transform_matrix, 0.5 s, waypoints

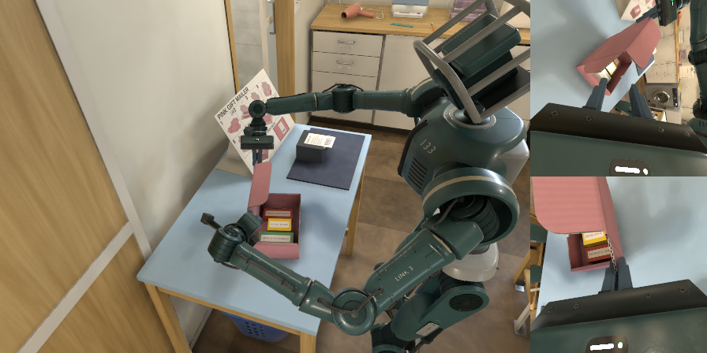R 600 -150 161, -7 59 -81, 99 11 -1, 2. L 541 167 234, -6 -81 -58, -61 -43 67, 40. Base. Camera 317 850 1019, 19 -74 -65, -98 -20 -6
right matrix: -0.087 0.994 -0.070 0.600 0.803 0.111 0.585 -0.150 0.589 -0.006 -0.808 0.161; gripper: 0.002
left matrix: 0.794 -0.605 -0.060 0.541 -0.391 -0.432 -0.813 0.167 0.466 0.668 -0.580 0.234; gripper: 0.040
base: 0.000 0.000 0.000

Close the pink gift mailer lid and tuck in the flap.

right matrix: -0.087 0.994 -0.071 0.599 0.804 0.112 0.584 -0.149 0.588 -0.007 -0.808 0.161; gripper: 0.000
left matrix: 0.191 -0.981 0.025 0.563 -0.778 -0.167 -0.606 0.167 0.599 0.097 -0.795 0.223
